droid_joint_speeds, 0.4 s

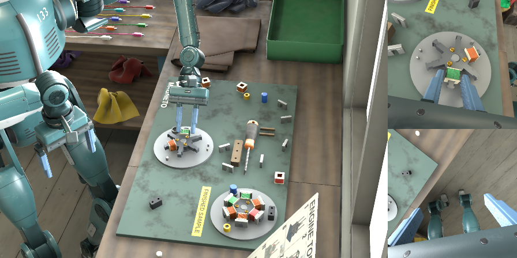R joints 101 31 -93 108 -80 90 -103, 408 -84 256, 0 0 -100, 0 -100 0, 110. L joints 84 94 -130 117 132 -14 -79, 331 319 47, 45 -55 -70, -78 -63 0, 31. Torso joints 393. Base. Camera 1441 -524 1301, -58 46 -67, 65 76 -5

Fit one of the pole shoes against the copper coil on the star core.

[0.00, 0.00, 0.00, 0.00, 0.00, 0.00, 0.00, 0.00, -0.19, 0.19, 0.59, -0.06, -0.84, -0.49, 0.97, 0.60, 0.000, 0.000, 0.000, 0.000]
